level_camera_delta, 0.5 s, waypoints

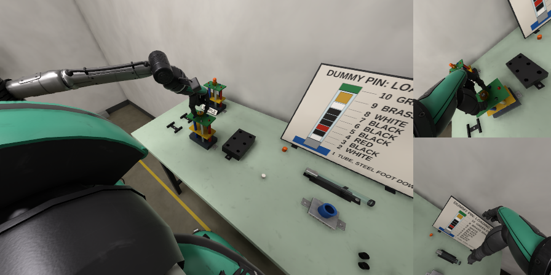R 398 23 275, 0 100 0, 62 0 78, 96, tips 15 -12 123, 21 106 124, 4 106 125, -13 107 122, -28 104 102. L -41 323 437, 1 100 0, -66 1 -75, 15, tips 8 -26 124, 22 -68 125, 7 -45 69, -10 -40 63, -22 -41 56. Base. Head 39 43. Camera 1337, -4 73 68, 100 5 0

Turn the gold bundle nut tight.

R500501500500500500500 L500500501500500500485t505488497i495513497m500500499r500499499l500500500 B500500500 E496497
